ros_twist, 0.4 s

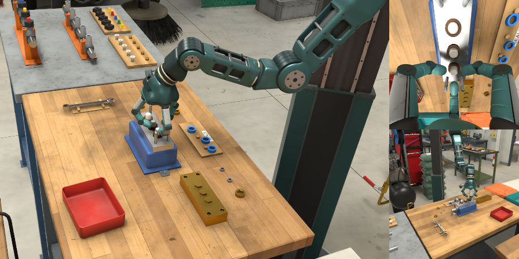R 208 -491 109, 0 0 -100, -5 100 0, 34, tips 0 -25 137, 22 13 137, -22 13 137. Base. Camera 1231 -281 807, -83 -9 -55, -17 98 9

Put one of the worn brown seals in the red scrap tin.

twist: {linear: {x: 0.001, y: -0.001, z: -0.055}, angular: {x: 0.00, y: 0.00, z: 0.00}}
gripper: {position: 0.034}
thumb: {thumb_x: 0.000, thumb_y: 0.000, thumb_z: 0.000}
index: {index_x: 0.000, index_y: 0.000, index_z: 0.000}
middle: {middle_x: 0.000, middle_y: 0.000, middle_z: 0.000}
cmd_vel: {linear: {x: 0.000, y: 0.000}, angular: {z: 0.000}}
